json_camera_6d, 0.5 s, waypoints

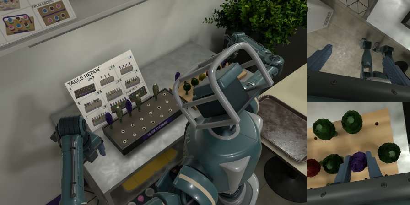R 440 -259 1541, -14 48 87, 78 -49 40, 30. L -210 211 815, 6 70 71, 53 -62 57, 110. Base. Camera 1897, -6 -70 -71
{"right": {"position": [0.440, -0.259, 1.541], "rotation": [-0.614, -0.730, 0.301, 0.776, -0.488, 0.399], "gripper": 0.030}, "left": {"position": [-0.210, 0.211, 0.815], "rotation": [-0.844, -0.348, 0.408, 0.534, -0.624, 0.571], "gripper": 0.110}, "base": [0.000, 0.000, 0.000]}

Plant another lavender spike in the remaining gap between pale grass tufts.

{"right": {"position": [0.436, -0.278, 1.520], "rotation": [-0.614, -0.730, 0.301, 0.776, -0.488, 0.400], "gripper": 0.001}, "left": {"position": [-0.210, 0.212, 0.816], "rotation": [-0.844, -0.348, 0.408, 0.534, -0.624, 0.571], "gripper": 0.110}, "base": [0.000, 0.000, 0.000]}
